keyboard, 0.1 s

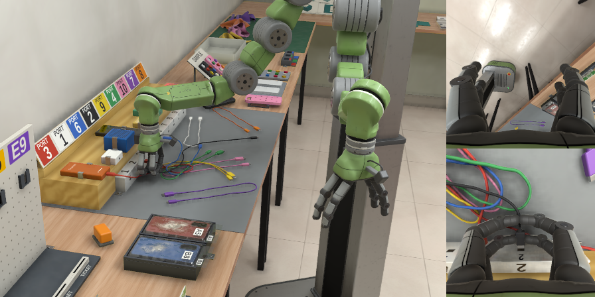R -212 873 1747, 2 100 0, -21 1 -98, 0, tips 18 -8 132, 18 5 131, -18 13 129, -18 -14 130. L 294 638 1112, 0 100 0, -93 0 -38, 126, tips 18 74 147, 18 -74 147, -18 -74 147, -18 74 147. Base. Camera 893, 1 41 91, 100 -3 0

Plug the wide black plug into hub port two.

R> a2 w1
